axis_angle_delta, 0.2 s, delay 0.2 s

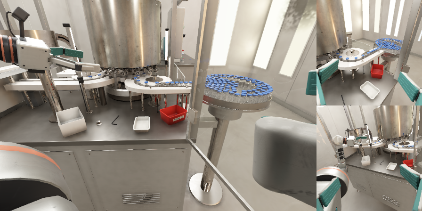R 360 54 405, 11 96 -24, 99 -12 -3, 144. L 424 573 369, 97 -4 -25, -9 -98 -18, 144. Camera 224 63 448, 65 61 -45, 68 -73 0

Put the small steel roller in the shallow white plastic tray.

right position: 0.1 0.0 -0.1; rotation: -0.04 1.00 0.01 0.1; gripper: 14.4
left position: 0.5 2.6 -4.2; rotation: -0.16 0.98 0.15 6.7; gripper: 10.5
